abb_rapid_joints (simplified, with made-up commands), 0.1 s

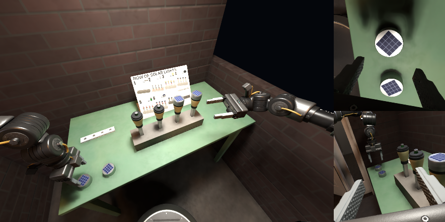R joints 73 61 -86 97 -15 57 -118, 507 -212 291, -10 99 -9, 99 10 3, 80. L joints 103 64 -127 139 -67 -12 -100, 317 372 99, -2 -4 -100, 98 18 -3, 77. Torso joints 699. Base. Camera 132 -2 659, 70 -1 -71, -2 -100 0
T_ROB_R: MoveAbsJ [72.9,60.8,-85.9,97.4,-15.2,56.9,-117.9], v10, fine, tool0;
T_ROB_R: g_MoveTo 80.2;
T_ROB_L: MoveAbsJ [103.1,64.2,-126.7,138.8,-67.1,-12.4,-99.8], v10, fine, tool0;
T_ROB_L: g_MoveTo 77.2;
Set_torso [699.4];
Set_base [0.0,0.0,0.0];

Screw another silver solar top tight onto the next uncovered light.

T_ROB_R: MoveAbsJ [72.6,60.7,-86.2,96.9,-15.1,57.3,-118.3], v20, fine, tool0;
T_ROB_L: MoveAbsJ [98.6,65.7,-125.8,139.5,-68.5,-18.5,-97.2], v200, fine, tool0;
Set_torso [702.5];
Set_base [-0.1,0.0,0.0];
